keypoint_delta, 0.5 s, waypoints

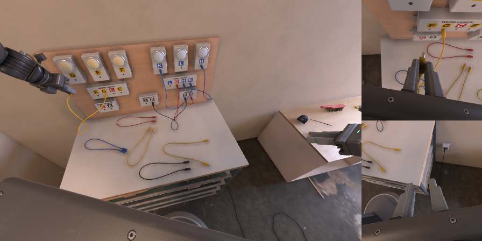R 474 412 266, -38 76 53, 81 -1 58, 25. L -507 394 505, 3 87 49, 100 -1 -3, 11. Base. Head 12 50. Camera 745, 0 77 64, 100 0 0

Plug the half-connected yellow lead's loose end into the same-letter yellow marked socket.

R500501501501499500501499500 L499502560456502502479501491 B500500500
